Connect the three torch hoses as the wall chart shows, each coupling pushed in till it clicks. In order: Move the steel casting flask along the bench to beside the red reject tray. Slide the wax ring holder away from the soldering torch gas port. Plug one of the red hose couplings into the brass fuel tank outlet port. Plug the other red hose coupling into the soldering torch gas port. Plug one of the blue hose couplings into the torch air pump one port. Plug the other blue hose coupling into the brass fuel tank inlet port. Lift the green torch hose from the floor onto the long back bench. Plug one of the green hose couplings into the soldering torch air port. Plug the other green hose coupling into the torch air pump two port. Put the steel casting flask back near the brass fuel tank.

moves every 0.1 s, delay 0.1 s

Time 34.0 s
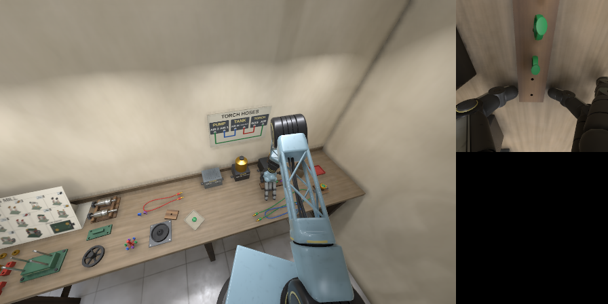C545 R570752413485599494519497402056t500461665i530622659m500541669r470620661e555585363 E515545

R492471492500501500500t500498501
R484468483500504499500t500502499i500501499m500498497r500501499
R474471471501510498500t500507493m500494491
R467476463502515498500t500510493m500492492
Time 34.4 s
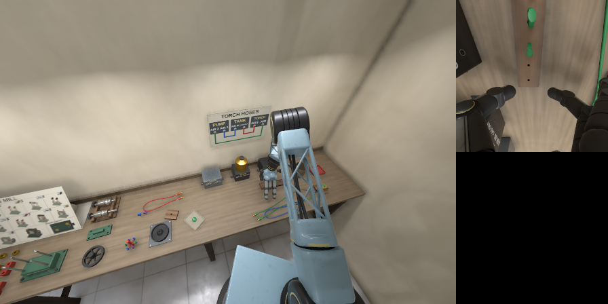C545 R567741409486599495516497401059t500457665i530624657m500540668r470624657e551574359 E515545

R466480465506520497500t500510494m500490495
R470484472508521497500t500507498m500490499
R478490480507516499500m500489500
R485494489505511500500t500503501m500495500
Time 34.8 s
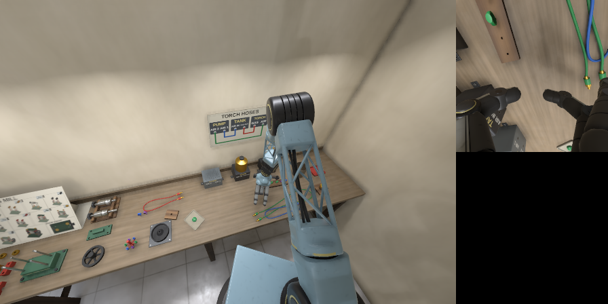C545 R553733396490599507489506401036t500469657i530625657m500528660r470623658e544558349 E515545

R489496493505508500500t500503501m500495500
R488497492505508500500t500506501m500497500
R488496492505508501500t500505500m500497500
R489497493504508502500t500504500
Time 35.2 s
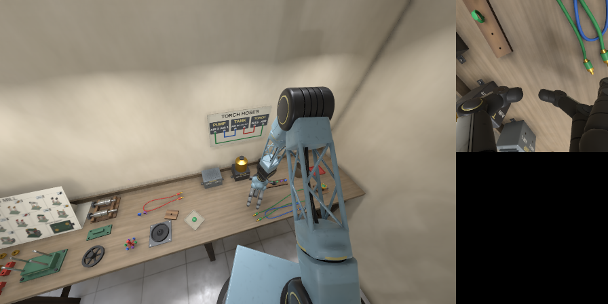C545 R547731392492598517474514404025t500473658i530625657m500521660r470623659e554553346 E515545

R489497495504507502500t500499500e549504499
R489497496504506502500t500501499i500497502m500496499r500500499e544507499
R489497496505506502500i500501500m500499500r500502498e540508499
R489497496505507502500i500501499r500502498e534510500
